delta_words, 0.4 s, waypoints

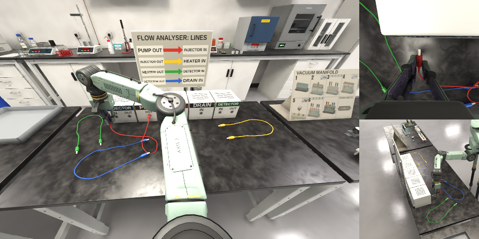R -367 410 498, -6 100 8, 100 5 7, 12. Base. Head 14 39. Camera 1272, 0 63 78, 100 0 0

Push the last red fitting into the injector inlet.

R left 2 down 11 away 14 tipnear 4 tipright 3 close 12 B500500500
